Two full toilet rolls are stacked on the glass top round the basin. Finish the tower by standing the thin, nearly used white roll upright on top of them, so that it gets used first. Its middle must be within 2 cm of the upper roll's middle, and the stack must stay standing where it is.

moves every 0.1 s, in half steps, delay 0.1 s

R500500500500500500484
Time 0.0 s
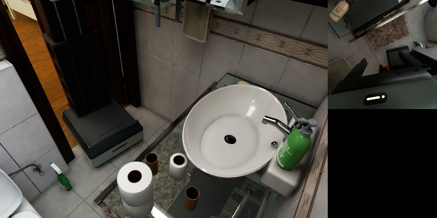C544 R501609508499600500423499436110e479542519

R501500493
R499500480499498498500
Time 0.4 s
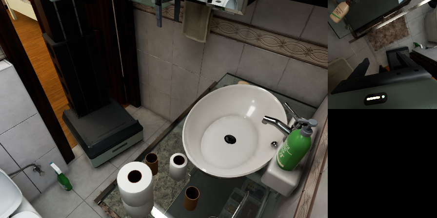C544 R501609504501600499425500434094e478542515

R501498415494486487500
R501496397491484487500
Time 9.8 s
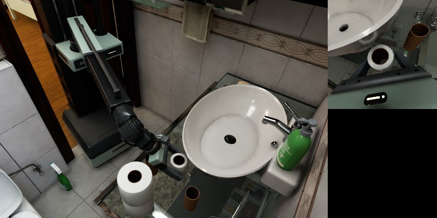C544 R515692364565576494490500401082e461641391

R500498500500500500497
hold
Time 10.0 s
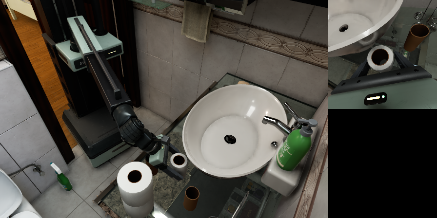C544 R515692364565576494490500400079e461641391

R500500500500500500497
hold
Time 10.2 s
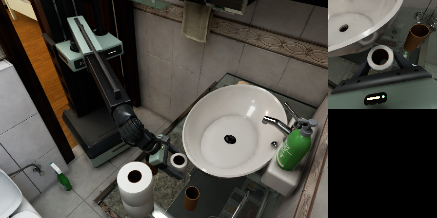C544 R515692364565576494490500401076e461641391

R501500502500500500497
hold
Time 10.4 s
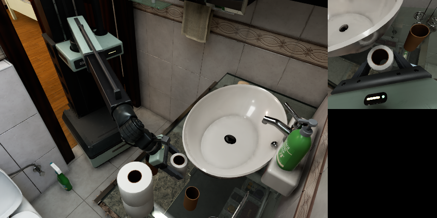C544 R515692364565576494490500400073e461641391

R500500500500500500497
hold
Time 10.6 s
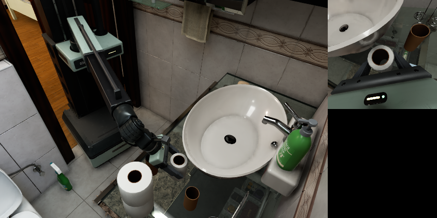C544 R515692365565576494490500401070e461641391

R498498501500500500497
hold
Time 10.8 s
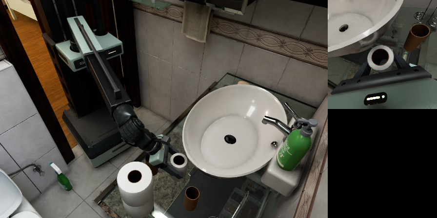C544 R515692365565576494490500400067e461641391

R500500500500500500497
hold
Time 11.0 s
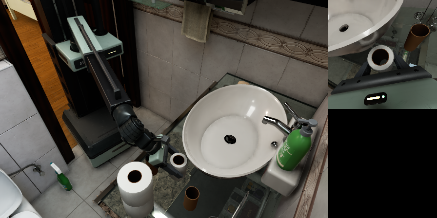C544 R515692364565576494490500401066e461641391

R500498500
R494494501498500496497
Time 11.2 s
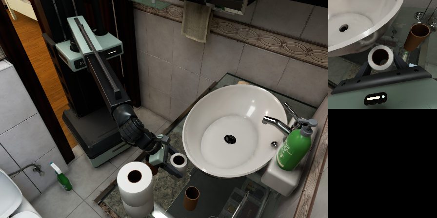C544 R515692364565576494490500400065e461641391

R485490501499500494500
R470492503
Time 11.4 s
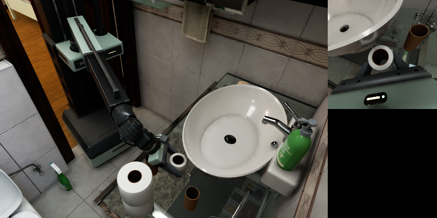C544 R513691365567574493490500400064e459641392

R462494503500500496497
R465496501
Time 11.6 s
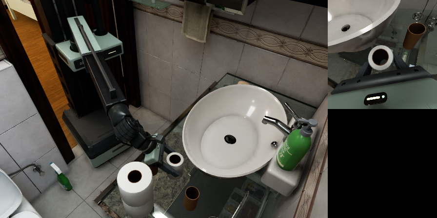C544 R509690365568573493490500401063e454641392

R479498502
R492500502
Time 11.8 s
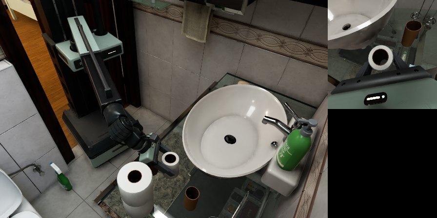C544 R507690365568573493490500401063e452641393

R496500500500500500497
hold
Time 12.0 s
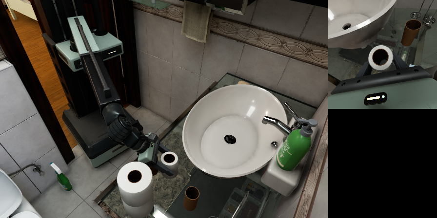C544 R506690365568573493490500401062e452641393

R500500500
hold
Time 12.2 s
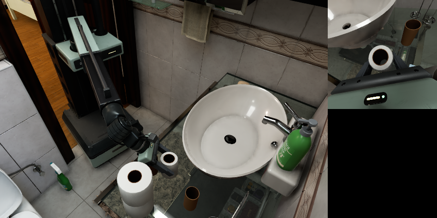C544 R506690365568573493490500401062e452641393

R500494500
R500484500e500486500
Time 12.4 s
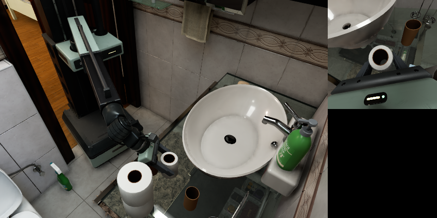C544 R506690365568573493490500401062e452641393

R500474500e500474500
R500464500e500466500
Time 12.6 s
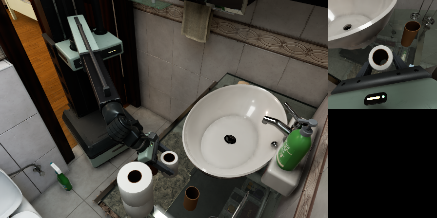C544 R506687365568573493490500401062e452638393

R500454500e498458501
R500444500500500500497e495456503
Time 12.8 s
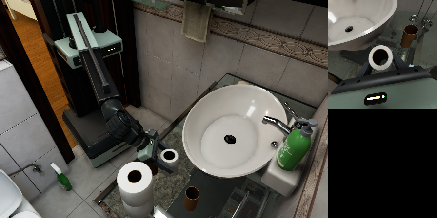C544 R506684365568573493490500401062e452636393

R500442500e494454501
R498446501e496456502
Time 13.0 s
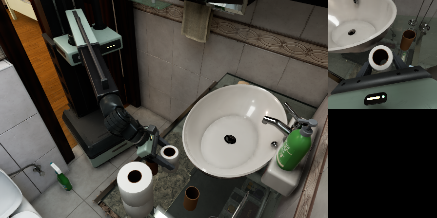C544 R506677365569572493490500400062e451629393

R498450501e498456501
R500448500e498456501
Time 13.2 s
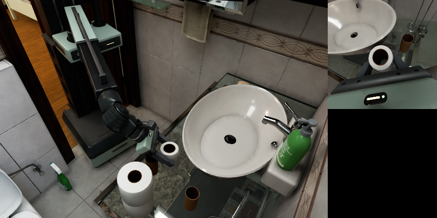C544 R506672365569572493490500401061e451624393

R500448500e500456500
R500450500e500456500
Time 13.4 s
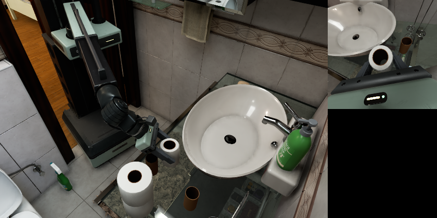C544 R506667365569572493490500401061e451618393

R500450500e500456500
R500448500e498456501
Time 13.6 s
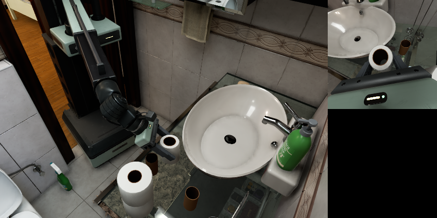C544 R506662365569572493490500401061e451614393

R500448500e498456501
R500448500e498456501
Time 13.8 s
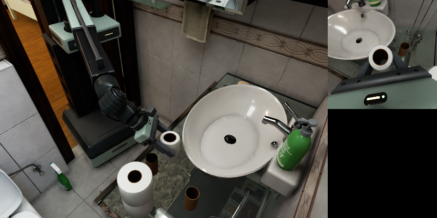C544 R506657365569572493490500401061e451608393

R500448500e498456501
R500450500e500456500
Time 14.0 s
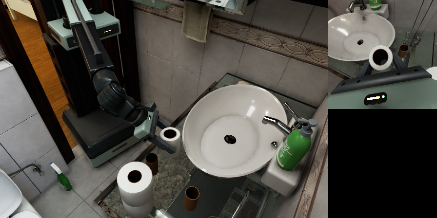C544 R506652365569572493490500401061e451603393

R500450500e500456500
R500450500e498456501
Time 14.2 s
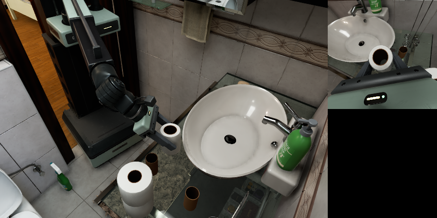C544 R506647365569572493490500401061e451599393

R500450500e500456500
R500456500e503456501
